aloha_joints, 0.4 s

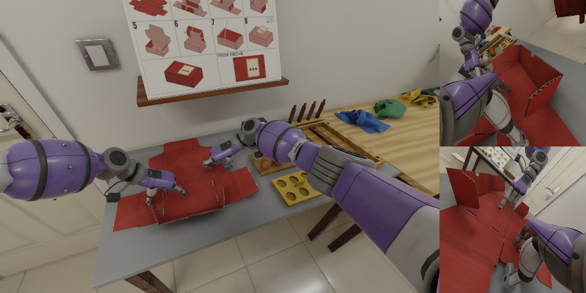R joints 83 27 -66 46 111 -62 -90, 600 -130 5, 11 14 -98, 6 99 15, 31, tips 16 15 107, 16 78 107, 6 44 75, -10 40 66. L joints 114 29 -128 80 -34 30 103, 510 68 13, 1 -1 -100, -5 100 -1, 72, tips 15 13 122, 15 -104 124, 6 -44 74, -10 -40 66. Torso joints 439. Base. Head -15 42. Camera 161 -22 530, 72 -19 -67, -26 -97 0
[1.992, 0.512, -2.235, 1.389, -0.600, 0.530, 1.794, 0.75, 0.015, 0.013, 0.122, 0.015, -0.104, 0.124, 0.006, -0.044, 0.074, -0.010, -0.040, 0.066, 1.455, 0.476, -1.149, 0.803, 1.939, -1.087, -1.571, 0.32, 0.016, 0.015, 0.107, 0.016, 0.078, 0.107, 0.006, 0.044, 0.075, -0.010, 0.040, 0.066, 0.439, 0.000, 0.000, 0.000, -0.262, 0.732]

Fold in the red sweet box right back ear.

[1.966, 0.487, -2.253, 1.356, -0.608, 0.523, 1.798, 0.60, 0.015, 0.008, 0.123, 0.014, -0.091, 0.127, 0.006, -0.044, 0.074, -0.010, -0.040, 0.065, 1.468, 0.497, -1.129, 0.868, 1.963, -1.100, -1.529, 0.29, 0.015, 0.018, 0.106, 0.016, 0.078, 0.107, 0.006, 0.044, 0.075, -0.010, 0.040, 0.067, 0.439, 0.000, 0.000, 0.000, -0.262, 0.732]
